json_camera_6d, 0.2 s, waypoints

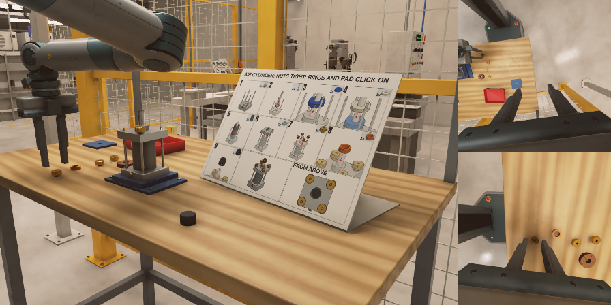R -446 20 995, 1 97 24, 72 -18 68, 36. L -642 -473 1270, 1 97 24, -79 -14 60, 70. Base. Camera 1140, -1 -97 -24
{"right": {"position": [-0.446, 0.020, 0.995], "rotation": [-0.698, -0.164, 0.697, 0.716, -0.180, 0.675], "gripper": 0.036}, "left": {"position": [-0.642, -0.473, 1.270], "rotation": [-0.614, 0.191, -0.766, -0.789, -0.138, 0.598], "gripper": 0.070}, "base": [0.000, 0.000, 0.000]}

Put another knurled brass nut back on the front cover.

{"right": {"position": [-0.445, 0.031, 0.998], "rotation": [-0.697, -0.164, 0.698, 0.717, -0.179, 0.674], "gripper": 0.036}, "left": {"position": [-0.642, -0.473, 1.269], "rotation": [-0.614, 0.191, -0.766, -0.790, -0.139, 0.598], "gripper": 0.070}, "base": [0.000, 0.000, 0.000]}
